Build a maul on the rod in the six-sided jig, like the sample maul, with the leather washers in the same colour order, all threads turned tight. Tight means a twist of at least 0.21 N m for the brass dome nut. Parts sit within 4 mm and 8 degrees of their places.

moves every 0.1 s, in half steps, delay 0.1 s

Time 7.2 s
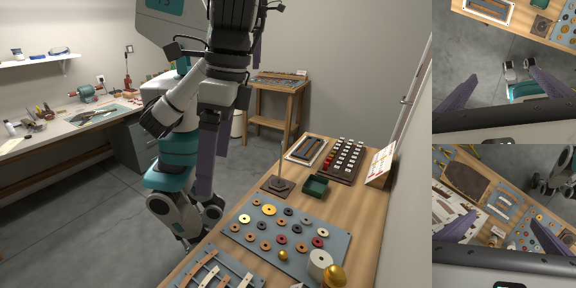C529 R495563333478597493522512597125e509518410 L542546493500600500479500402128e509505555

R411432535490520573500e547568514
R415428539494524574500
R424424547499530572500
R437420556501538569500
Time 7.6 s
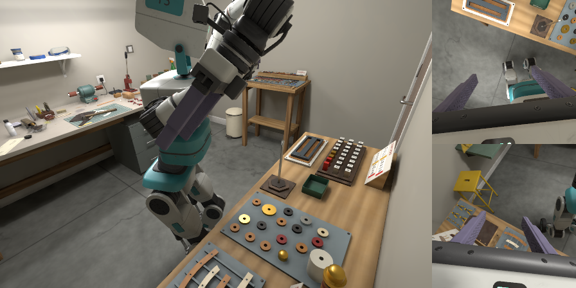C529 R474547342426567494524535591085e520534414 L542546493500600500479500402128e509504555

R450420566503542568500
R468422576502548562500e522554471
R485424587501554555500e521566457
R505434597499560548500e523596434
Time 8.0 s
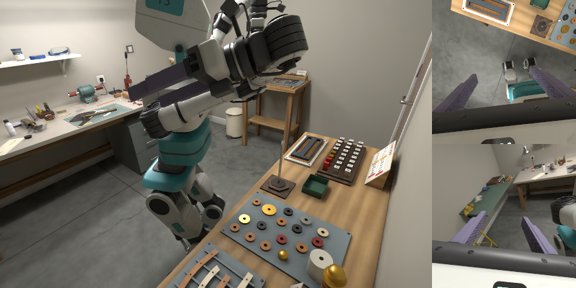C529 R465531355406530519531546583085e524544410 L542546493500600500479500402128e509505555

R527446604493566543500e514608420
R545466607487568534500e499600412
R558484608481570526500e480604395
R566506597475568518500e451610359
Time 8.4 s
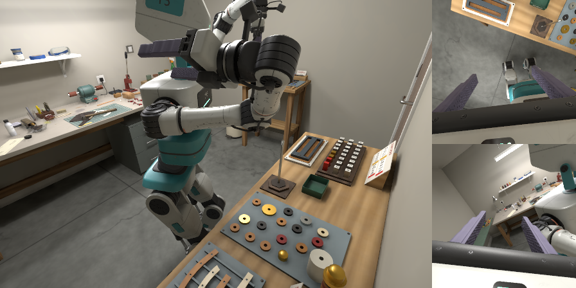C529 R470519378421504561549563560085e527564395 L542546493500600500479500402128e509505555

R571526582469564513500e425594349
R572542567465560508500e401562351
R571554555461558504500e393532368
R572566537458558502500e385504383
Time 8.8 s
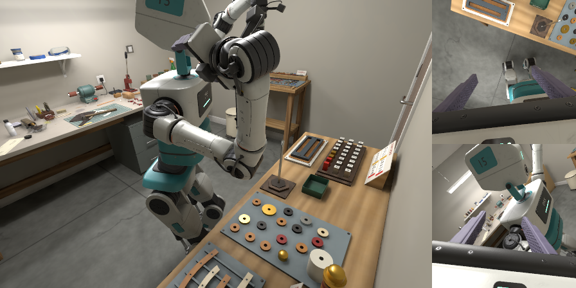C529 R488525398462518591562578510085e507584358 L542546493500600500479500402128e509505555

R572576520452558499500e381484398
R568582497448556498500e376470413
R564586478446554499500e381462431
R562588459445554498500e382454445
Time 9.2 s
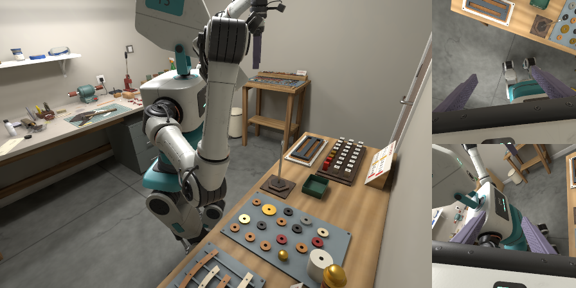C529 R501540401496548588556574463085e488581342 L542546493500600500479500402128e509505555

R560586444445554498500e385446459
R558586431443554499500e400450473
R559586421443554499500e423456486 Le500496503
R561586420443550499500e456470495 Le500504500
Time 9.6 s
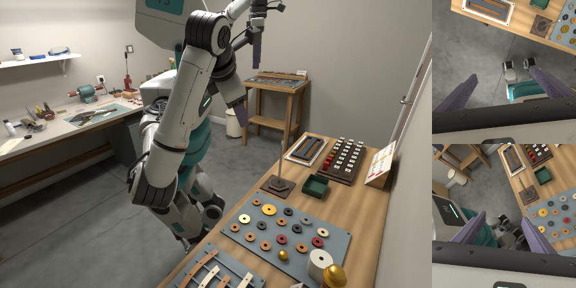C529 R515560390526579556531548418085e464571334 L542545493500600500479500402128e509504555

R564582423443546499500e489478500
R556566437452536499500e509482502
R541548459465524497500e516490504
R525528479479514497500
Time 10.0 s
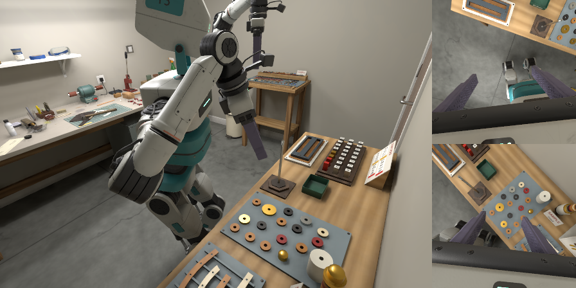C529 R529579373536593506498507400085e461565333 L542546493500600500479500402128e509505555

R510510493
hold
R500498500500500500500
hold
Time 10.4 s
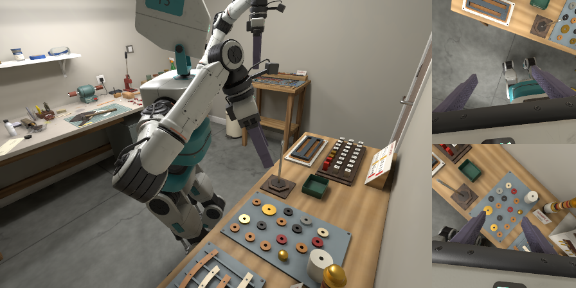C529 R531581371538593498494500400085e462565333 L542546493500600500479500402128e509505555

hold
R503506497
R511516491500504500500
R522534477500508500500
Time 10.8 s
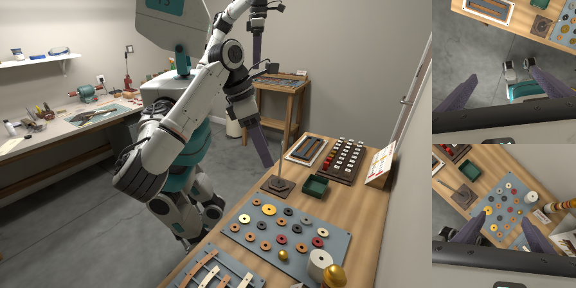C529 R531581370537593498494500400085e462566333 L542546493500600500479500402128e509505555

R535554462500512500500
R542564452500516500500
R545568449500518500500
R545570449499518499500
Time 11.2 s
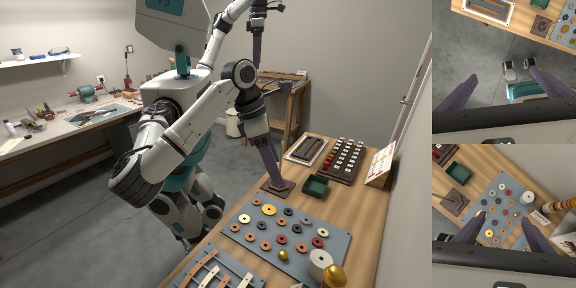C529 R540594361536593494483500401085e459570333 L542546493500600500479500402128e509505555

R543570447499518499500
R543568447499518499500
R545568449500518497500
R546570450501518499500
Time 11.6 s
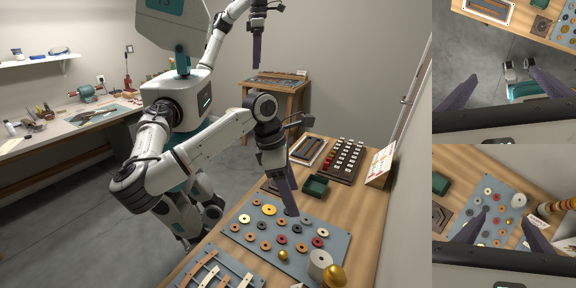C529 R548607351535593489472500404085e459573333 L542546493500600500479500402128e509505555

R545570449500518500500
R545568449499516499500
R543566450499516499500
R537554460499514499500
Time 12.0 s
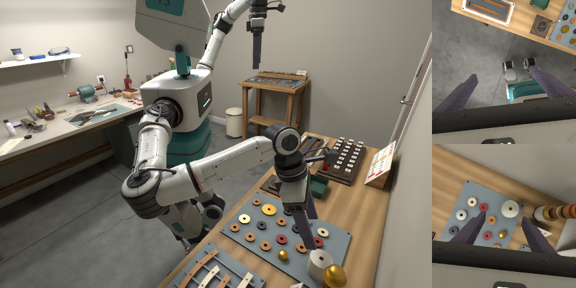C529 R558623340533593485459500409085e464577334 L542546493500600500479500402128e509505555

R527538473499510499500
R514520485
hold
hold
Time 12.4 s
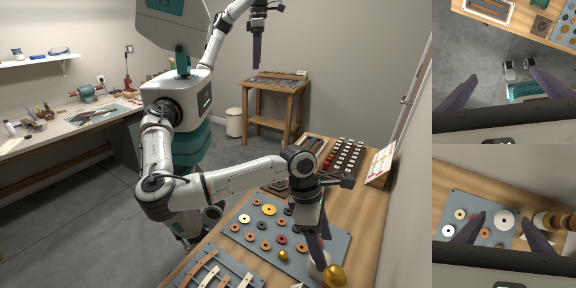C529 R564632333532593482452500412085e468580335 L542546493500600500479500402128e509505555

R501498501
R501500501500502500479
R501506499
R500516497
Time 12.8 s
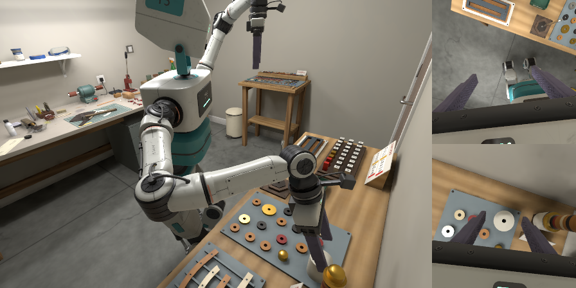C529 R564632334533593482452500412085e468580335 L542546493500600500479500402128e509505555

R500528497
R501538499
R500536500
R499524501
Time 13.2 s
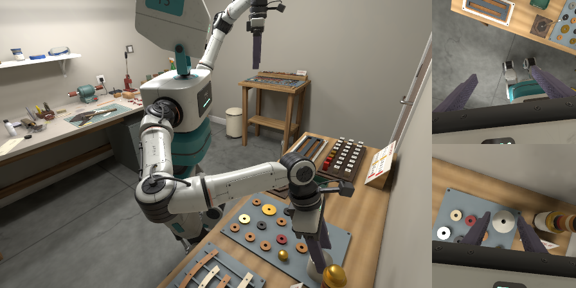C529 R564638333532593482452500412064e468582335 L542546493500600500479500402128e509505555

R500512500
R500504500
hold
R500500500501500499460
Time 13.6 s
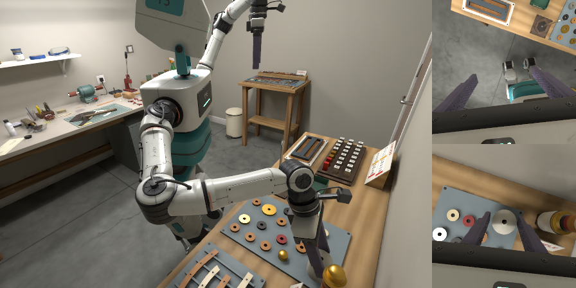C529 R564641333532593482452500412064e467583335 L542546493500600500479500402128e509505555

R500500500501500499460
R500500500500500500460
hold
R500500500500500500460
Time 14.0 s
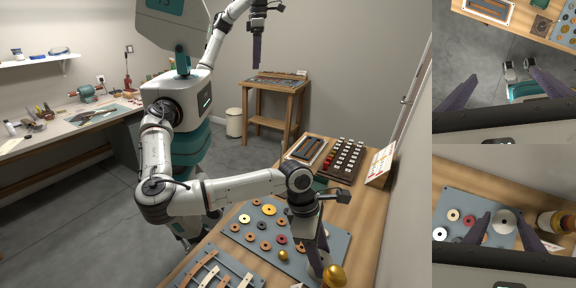C529 R564641333533593482452501412058e467583335 L542546493500600500479500402128e509505555

R500500500500500500490
R500500500500500500490
R500500500500500500490
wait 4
R500486500
R499468501500498500500
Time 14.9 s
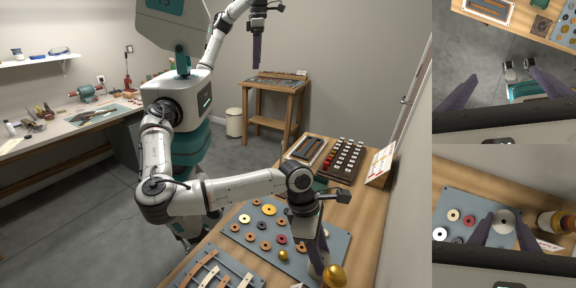C529 R564641333533593482452500412051e467583335 L542546493500600500479500402128e509505555

R499442513499494499500
R498426526500486500500e503476497
R495430541500476500500e496476496
R492446555500468500500
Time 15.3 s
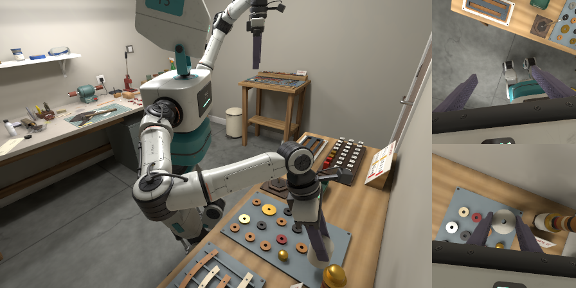C529 R563628337535593485459500409052e467579335 L542546493500600500479500402128e509505555

R493454564500464500500
R491454568500464500500
R491456568500464500500
R491456568501462501500
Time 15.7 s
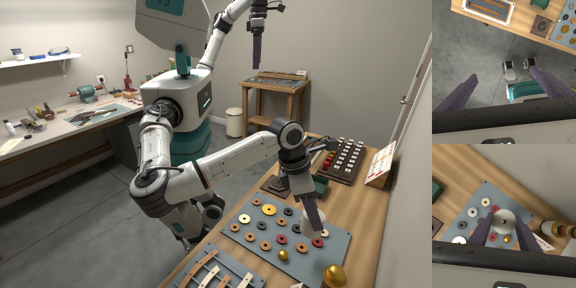C529 R561617353538593495488500401052e467576334 L542546493500600500479500402128e509505555

R493454567501462501500
R491456568500464500500
R490456567500464500500
R490456567500462500500
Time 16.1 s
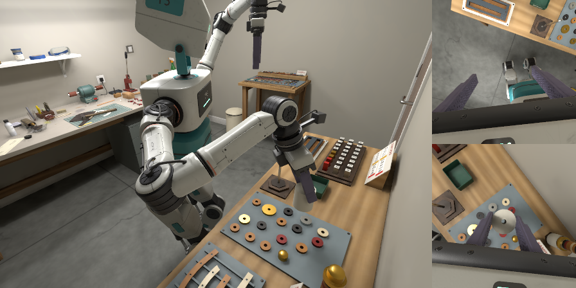C529 R559608366537593505513500401051e470575335 L542546493500600500479500402128e509505555

R491456565500462500500
R491456568500464500500
R490456567501464501500
R490454567503462500500
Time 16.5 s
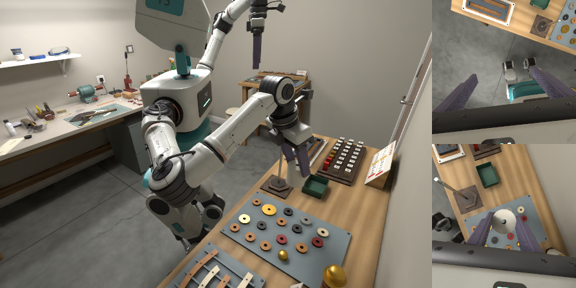C529 R557598381534593515541499409051e477573337 L542546493500600500479500402128e509505555

R490454567501462499500
R490456567500464500500e540478518 Le501500499
R490460570500468500500
R489466574500472500500
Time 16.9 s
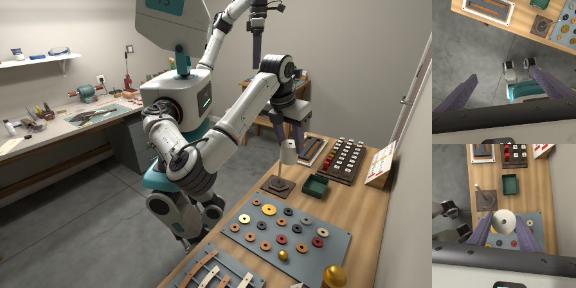C529 R555588398528593525567500425051e488568342 L542546493500600500479500402128e509505555

R488482581500480500500
R488496584
R491502565
R495502541
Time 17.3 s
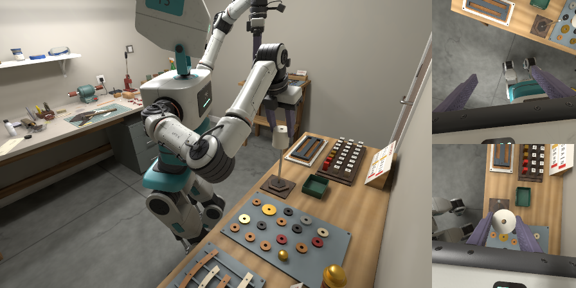C529 R552586413526593527573499432051e496566346 L542546493500600500479500402128e509505555

R498502520
R499500504500498500500
hold
hold
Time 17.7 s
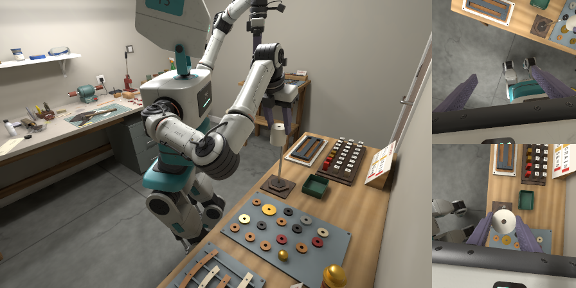C529 R552586417526593527574500432051e498566349 L542546493500600500479500402128e509505555

R507500507
R515500516
R524500527
R530498533
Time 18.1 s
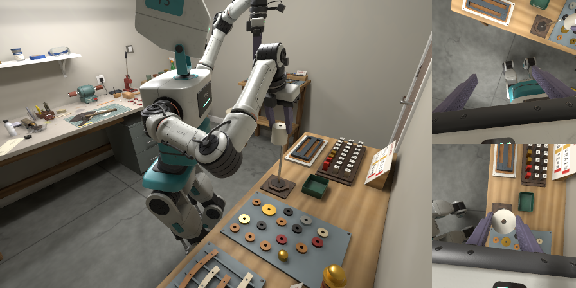C529 R554586420525593527574500432051e500566350 L542546493500600500479500402128e509505555

R525498529
R518500519
R509508511
R503514503
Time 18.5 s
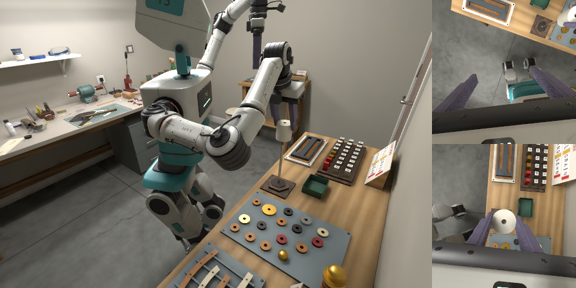C529 R559586425525593527574500432051e505565355 L542546493500600500479500402128e509505555

R500518500
R499518499
hold
R500514500
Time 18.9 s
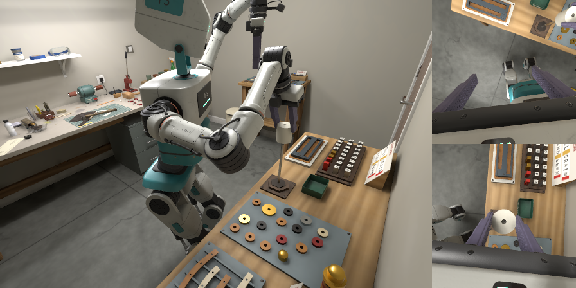C529 R559588425527592528574499432051e505566354 L542546493500600500479500402128e509505555

R500514500500500503500
hold
hold
R500504500
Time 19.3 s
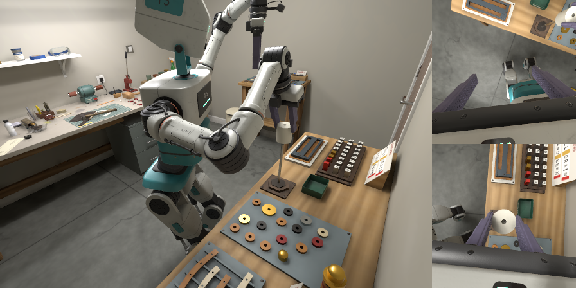C529 R559588425527592528573499432051e505566354 L542546493500600500479500402128e509505555

R499496499
R494488495
R487482488
R475486474
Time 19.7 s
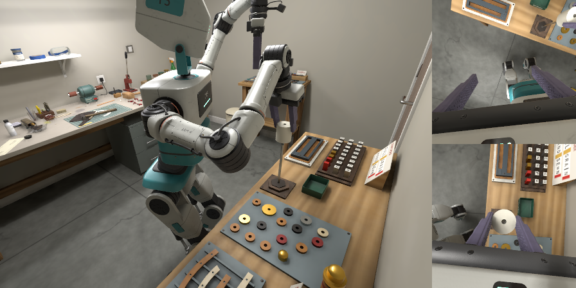C529 R558587424526593528574500432051e505566354 L542546493500600500479500402128e509505555

R469494466
R472500469
R479500478
R490500490
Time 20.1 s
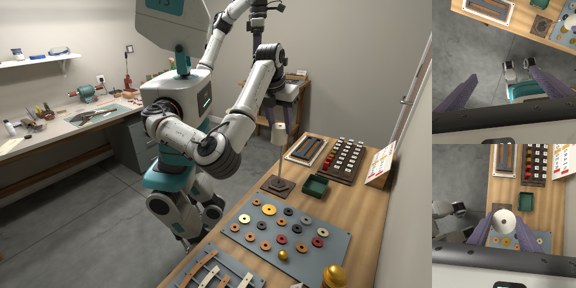C529 R552586418526592528573500432051e499566349 L542546493500600500479500402128e509505555

hold
hold
R507500507
R515500516
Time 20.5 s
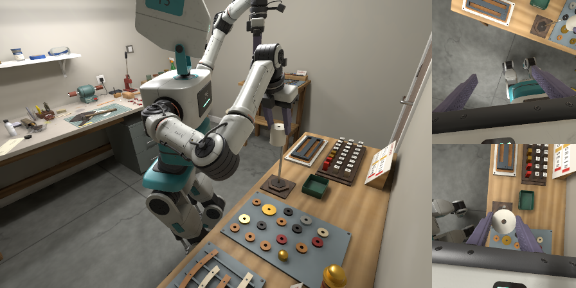C529 R552586418526593528574500432051e499566349 L542546493500600500479500402128e509505555

R524498527
R530498533
R527498530
R519500520
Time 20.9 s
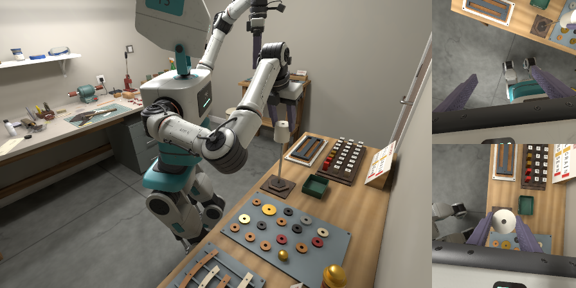C529 R558586424525593527574500432051e505565354 L542546493500600500479500402128e509505555

R509508508
R503514503
R500518500
R499518499
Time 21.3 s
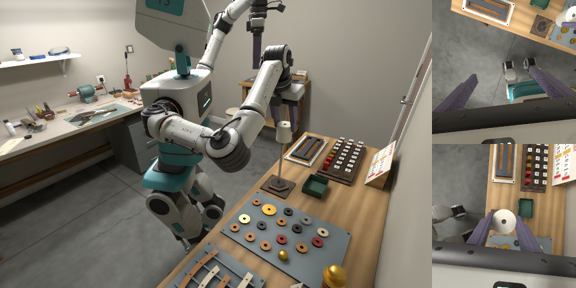C529 R559588425526593528574500432051e505566355 L542546493500600500479500402128e509505555

R499512499
hold
hold
R500514500
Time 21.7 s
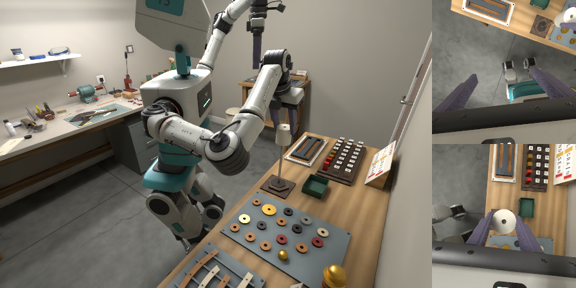C529 R559590425526593528574500432051e505567354 L542546493500600500479500402128e509505555

R500532500
R500560500
R500582500
R500594500
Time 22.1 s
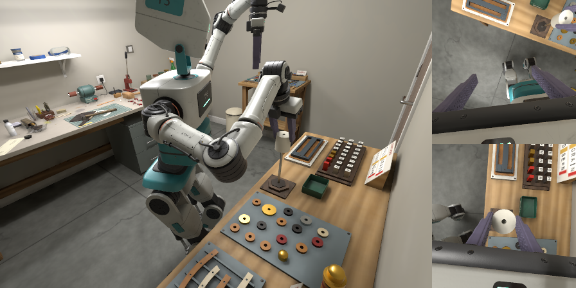C529 R559600425526593527574500432051e503571353 L542546493500600500479500402128e509505555

R500596500
R500596500
R500594500
R500588500
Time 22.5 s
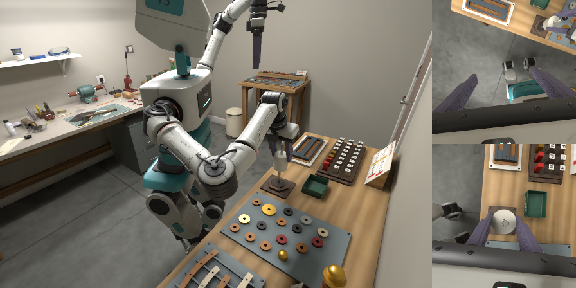C529 R559624425526593528574500432051e498585350 L542546493500600500479500402128e509505555

R499578499
R497554500
R499532501500500500513
R500514500
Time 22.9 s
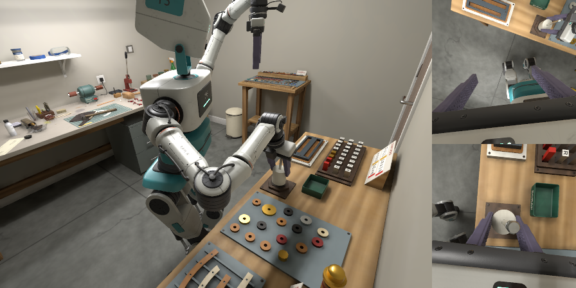C529 R559637425526593528574500432051e495590350 L542546493500600500479500402128e509505555

hold
hold
R500500500
hold
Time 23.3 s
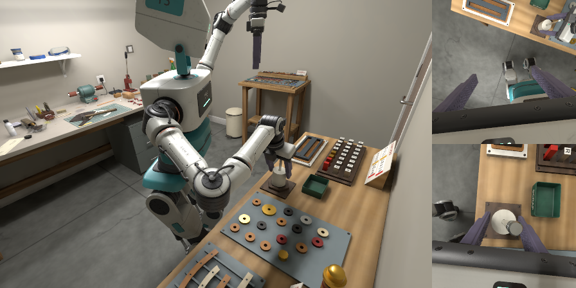C529 R559638425526593528574500432064e495590350 L542546493500600500479500402128e509505555

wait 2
R493492490
R482484481
R472476469500502500500
R466474460500506500500
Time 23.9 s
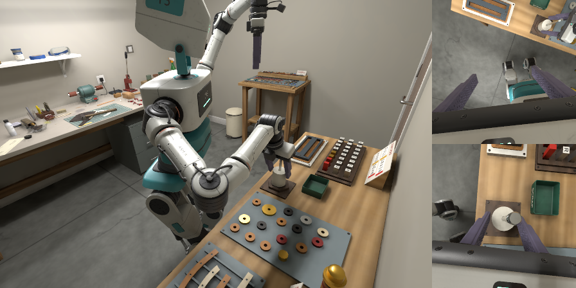C529 R557636423526593528573500432064e493590348 L542546493500600500479500402128e509505555

R472482460500516500500
R483496465500524503496
R490506466500530503500e474490484
R489508465500534500500
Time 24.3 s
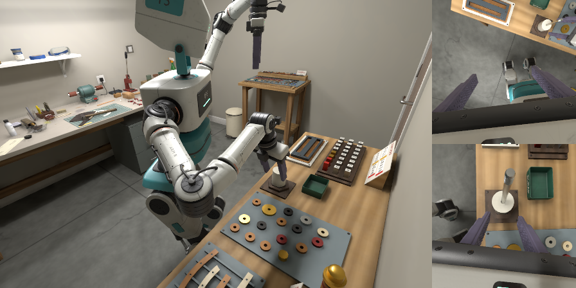C529 R551632415529593525565500424064e485587342 L542546493500600500479500402128e509505555

R490508464500536500500
R490510464500536500500
R490512464500536500500
R487510464500536500500
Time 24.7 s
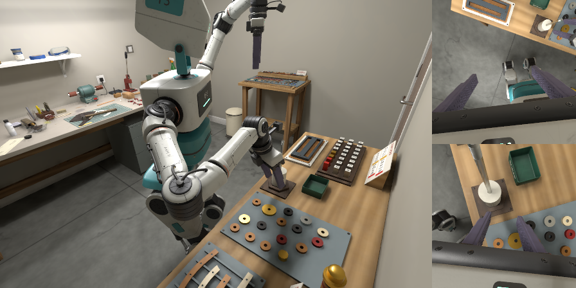C529 R549635406535593515540500408060e477586339 L542546493500600500479500402128e509505555

R487508464500534500500
R490510464499534501500
R490510464499536501500
R489510465500534500500
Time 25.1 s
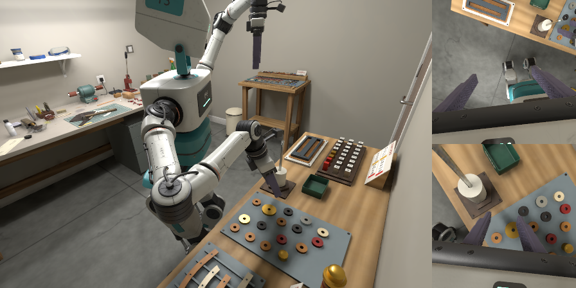C529 R546637398537593505514500401060e473585337 L542546493500600500479500402128e509505555

R489516468500528500500
R489520474500520500500
R492524479500510500500
R492526485499504501500
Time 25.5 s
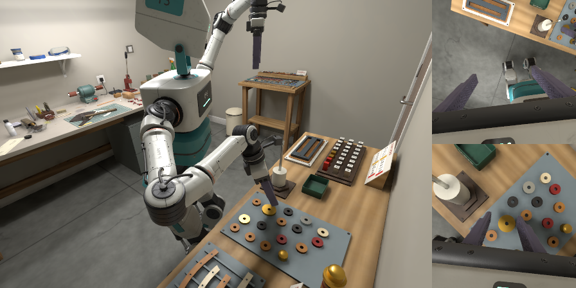C529 R544640392538593499495500400060e470586336 L542546493500600500479500402128e509505555

R497516492
hold
R500500500
hold
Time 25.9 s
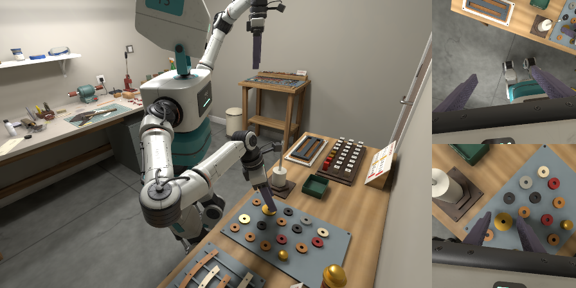C529 R543643390537593498494500400060e468586336 L542546493500600500479500402128e509505555

R500502500
R499512499
R499522499
R499528499
R500530500
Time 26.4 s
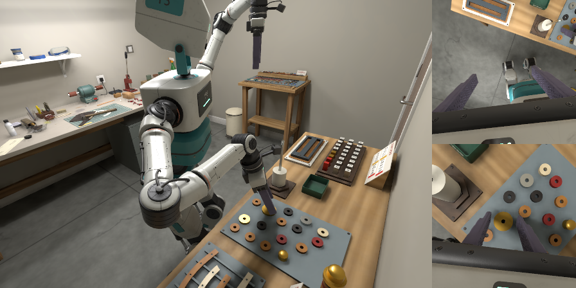C529 R543646390537593497494500400060e467587336 L542546493500600500479500402128e509505555

R499524501
R500512500
R500506500
hold
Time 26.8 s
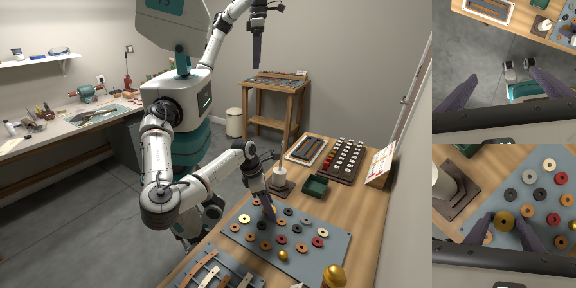C529 R543651390537593498494500400060e467589336 L542546493500600500479500402128e509505555

hold
R500498500500500500460
R500500500500500500460
R500500500500500500460
R500500500500500500460
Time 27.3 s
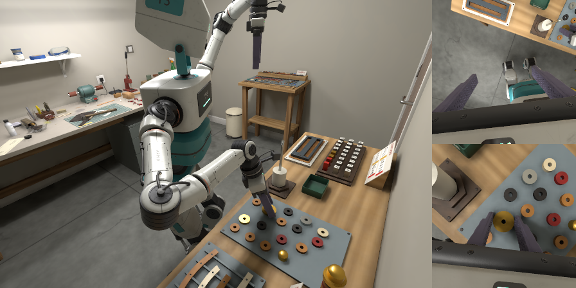C529 R543651390537593498494500400049e467589336 L542546493500600500479500402128e509505555

R500500500500500500490
R500500500500500500490
R500500500500500500490
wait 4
R500486500
R500466500
R502440504500494500500
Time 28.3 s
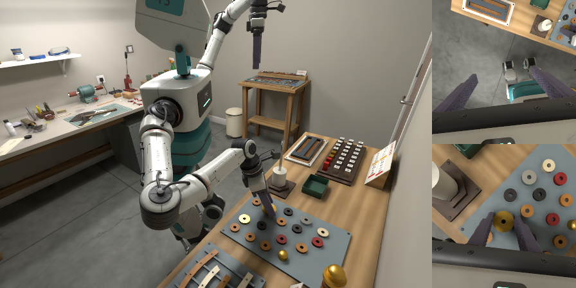C529 R543649390537593497494500400049e467588336 L542546493500600500479500402128e509505555

R503422508500486500500
R505420513500476500500e505470494
R506428520500468500500e511470497
R507432522500464500500
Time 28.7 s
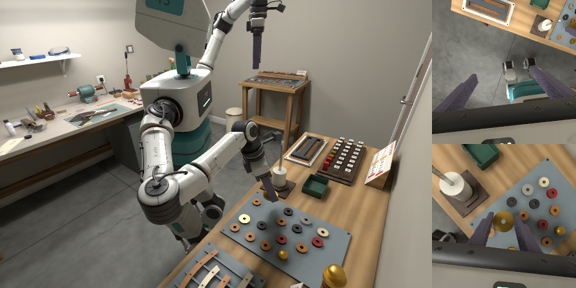C529 R544633392537593503507500400049e468583336 L542546493500600500479500402128e509504555

R508434524500464500500
R509434522501464499500
R508434521501462499500
R507434522500462500500
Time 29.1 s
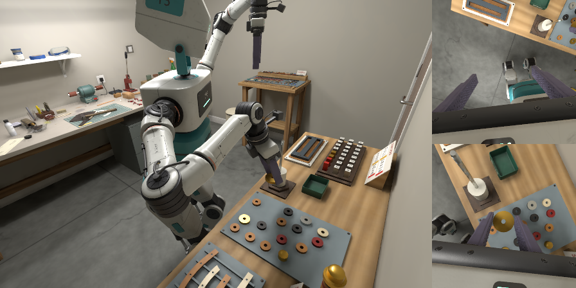C529 R546616397535593515538500408049e473578336 L542546493500600500479500402128e509505555

R507434522500464500500
R507434522500464500500
R507436522500464500500
R508442527500468500500
